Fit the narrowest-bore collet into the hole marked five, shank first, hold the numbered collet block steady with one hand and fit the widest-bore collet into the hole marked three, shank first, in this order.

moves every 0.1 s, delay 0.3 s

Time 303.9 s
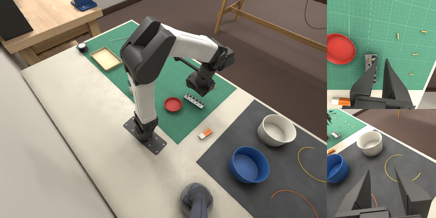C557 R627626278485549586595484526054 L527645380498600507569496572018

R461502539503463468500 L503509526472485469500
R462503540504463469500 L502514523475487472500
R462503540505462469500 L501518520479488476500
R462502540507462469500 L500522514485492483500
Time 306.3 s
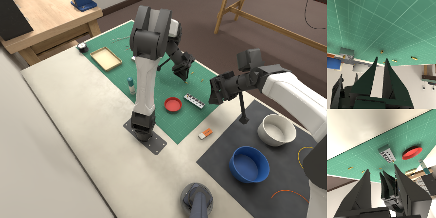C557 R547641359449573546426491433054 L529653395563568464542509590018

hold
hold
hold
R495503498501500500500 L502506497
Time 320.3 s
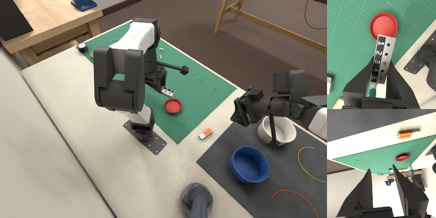C557 R565630333452568556425502434048 L494634361506599492469494405032

L435503487502489493500
L433510484502495492500
L436523479500505491500
L444533478499515491500
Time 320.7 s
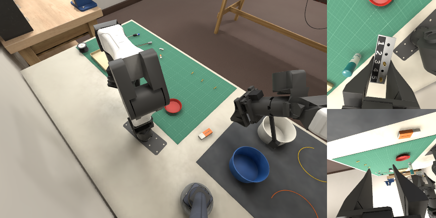C557 R565630333452568556425502434048 L473633357511599494489496401032

L462538479498521491500
L479538482498523492500
L492532487498518494500
L500526490497512495500
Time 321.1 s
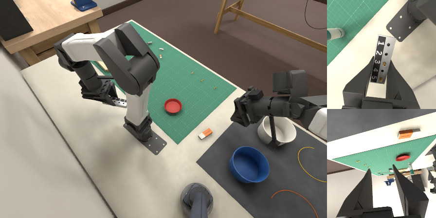C557 R565630333452568556425502434048 L453641350521598493481497402032

L503516493
hold
hold
hold
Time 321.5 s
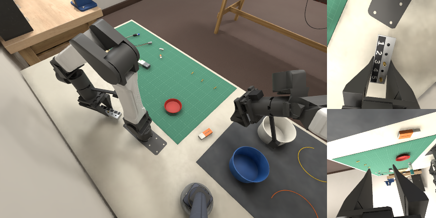C557 R565630333452568556425502434048 L448652347524596488462497407032

L504503499500501498500
L505506500
L505510501500500498500
L505511501
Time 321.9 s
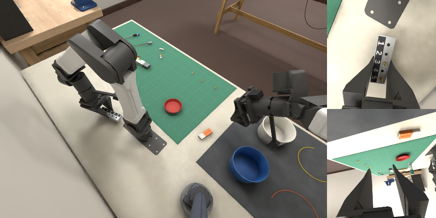C557 R565630333452568556425502434048 L448653347524596487462497408032

L504511501
L504510501
L504508500
L504506500
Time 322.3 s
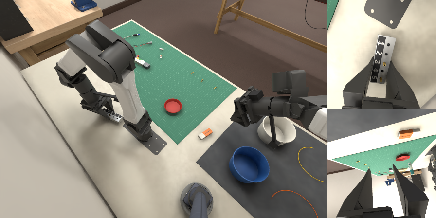C557 R565630333453568556425502434048 L449656347524596488461498408032

L503507500
L502508501500500499500
hold
hold
L503508501500500499518
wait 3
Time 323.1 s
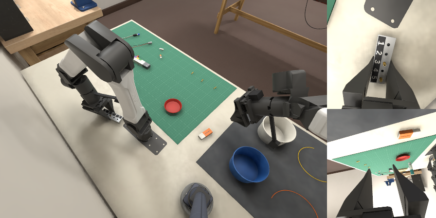C557 R565630333453568556425502434048 L449658347524596488461498408038

hold
hold
hold
hold
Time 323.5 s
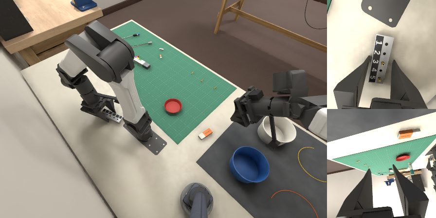C557 R565630333453568556425502434048 L448658347523596486461496408049

hold
L504506504502499498500
L502497505502499499500
L499487506502499501500
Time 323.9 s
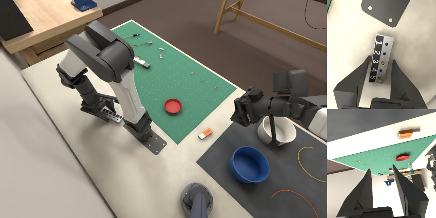C557 R565630333453568556425502434048 L448658347523596486461496408049

L495476506502499503500
L488466507503500506500
L483459509505500510500
L481456511506500512500
L479456511507500514500
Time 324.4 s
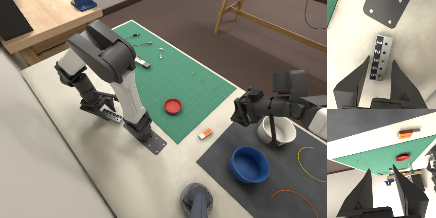C557 R565630333453568556425502434048 L447652347521597486461496408050

L478460510508500515500
L479467509507500515500
L482475509506500513500
L488484505504500508500
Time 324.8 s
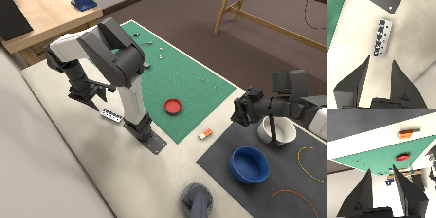C557 R565630333453568556425502434048 L440639351507600494462497408050

hold
hold
hold
hold
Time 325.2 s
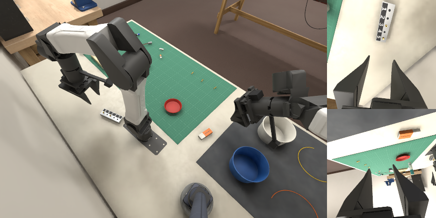C557 R565630333453568556425502434048 L436633353497600499462498408050

hold
hold
hold
hold
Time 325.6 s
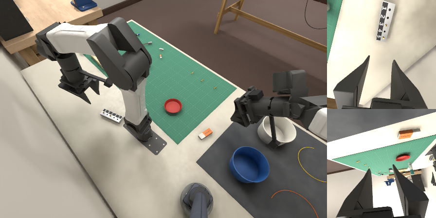C557 R565630333453568556425502434048 L436633353497600499462498408050

hold
hold
hold
hold
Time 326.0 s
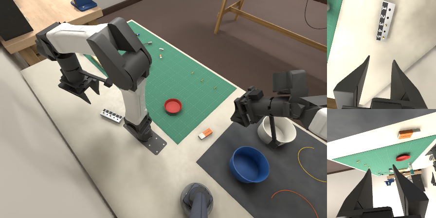C557 R565630333453568556425502434048 L436633353497600499462498408050

done
